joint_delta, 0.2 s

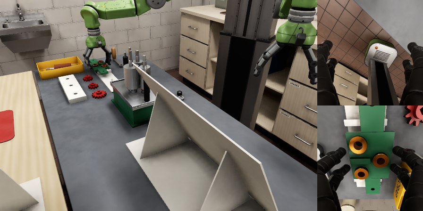R joints 38 23 32 31 147 105 129, 497 -520 891, -1 0 -100, 94 -34 -1, 81, tips 18 -50 147, 18 48 147, -18 47 147, -18 -48 148. L joints 20 -19 78 58 110 159 -162, 455 335 1060, 0 0 -100, 32 -95 0, 126, tips 18 74 147, 18 -74 147, -18 -74 147, -18 74 147. Torso joints 835. Base. Camera 1182 472 1345, -65 -55 -52, -65 76 -1

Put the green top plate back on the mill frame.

R500508480498511476511509t500497499i500506499m500506499r500495499 L500499501500500500500500 B500500500
